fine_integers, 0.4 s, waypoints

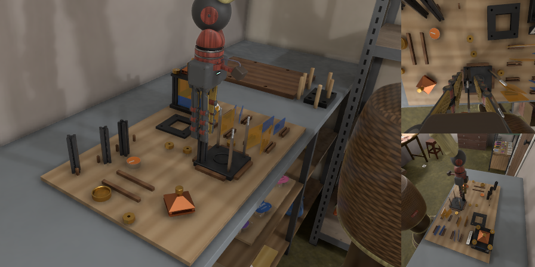R 466 287 122, 0 -1 -100, 15 -99 1, 31. Camera -21 871 546, 56 -66 -50, -74 -67 5
46557,28723,12156,31251,2388,13,3125

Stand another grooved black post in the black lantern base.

47867,29908,18206,30903,5602,5,3128
